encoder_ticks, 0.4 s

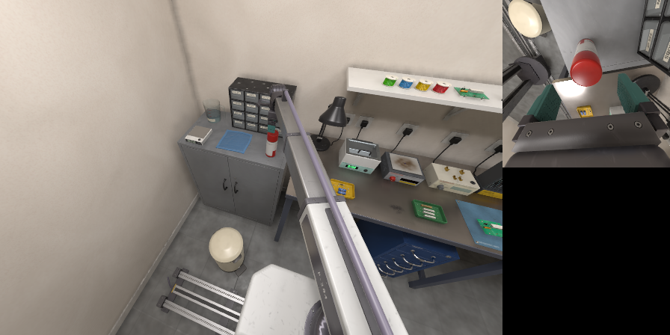R joints -23 226 225 0 -90 -65, 831 339 278, 0 0 -100, 100 -2 0, 94. Torso joints 841. Base. Camera 28 195 868, 61 21 -76, 32 -95 0
1781,226,225,2049,1024,1306,94,841,0,0,2048

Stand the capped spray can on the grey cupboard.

1781,226,225,2049,1024,1306,94,857,0,0,2048
